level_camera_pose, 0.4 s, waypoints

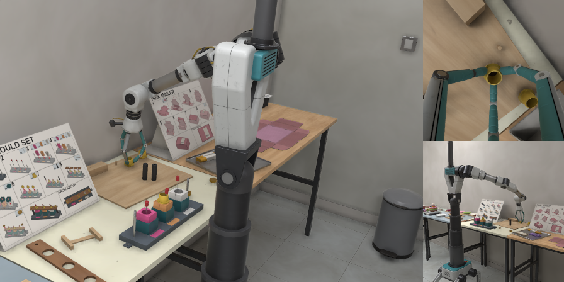R -269 870 2010, -7 99 13, 26 -11 96, 26, tips 0 -19 199, 17 10 199, -17 9 199. Base. Camera 1705, 3 35 94, 100 -9 0
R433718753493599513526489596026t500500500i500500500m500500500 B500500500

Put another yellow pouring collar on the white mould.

R436704747493599513524489597011t500519494i474485489m525484489
